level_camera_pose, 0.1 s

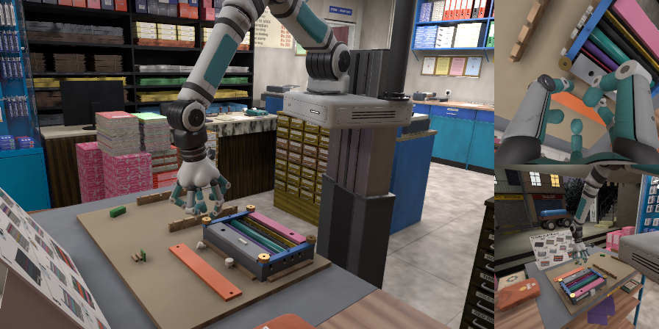R -97 369 847, 15 98 12, 34 6 -94, 30, tips 0 -21 145, 25 -8 109, 13 18 146, -16 22 109, -26 -8 109. Base. Camera 485, 1 27 96, 100 -2 0
R476592462515598512534506406030t500500500i500500500m500500500r500500500l500500500 B500500500

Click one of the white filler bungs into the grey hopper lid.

R471599460530594513511510401031i500500501
